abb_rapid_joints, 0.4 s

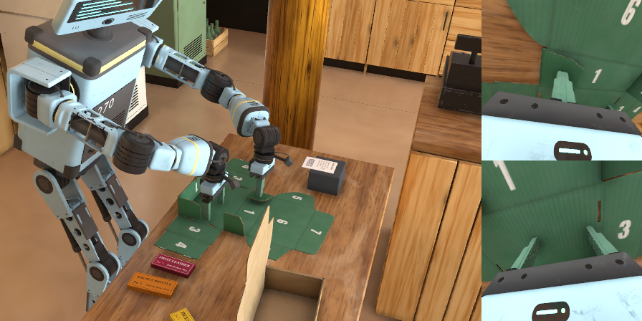R joints 97 14 -108 80 82 -68 72, 489 -47 15, 0 0 -100, -4 -100 0, 90. L joints 86 11 -78 50 77 -76 34, 599 84 27, -1 -17 -99, -4 -98 17, 0. Torso joints 470. Base. Camera 1094 -1428 1148, -30 79 -53, 93 37 4
T_ROB_R: MoveAbsJ [97.3,13.7,-107.7,80.2,82.4,-68.4,72.1], vmax, fine, tool0;
T_ROB_R: g_MoveTo 89.9;
T_ROB_L: MoveAbsJ [85.5,10.8,-78.0,49.9,76.7,-76.0,34.2], vmax, fine, tool0;
T_ROB_L: g_MoveTo 0.0;
Set_torso [470.1];
Set_base [0.0,0.0,0.0];

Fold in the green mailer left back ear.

T_ROB_R: MoveAbsJ [96.7,13.7,-108.0,79.8,82.1,-67.7,71.7], vmax, fine, tool0;
T_ROB_R: g_MoveTo 89.7;
T_ROB_L: MoveAbsJ [86.9,12.1,-77.8,51.9,77.3,-77.4,34.9], vmax, fine, tool0;
T_ROB_L: g_MoveTo 0.2;
Set_torso [469.0];
